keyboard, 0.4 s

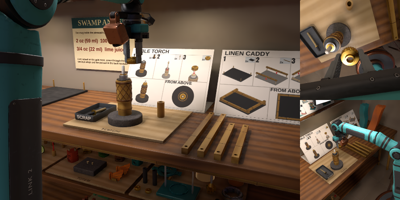R -62 106 951, 0 100 0, 81 0 -59, 41. Camera 364, 0 26 97, 100 2 0

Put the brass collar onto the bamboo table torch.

> a29 f10 w32 q6 x10
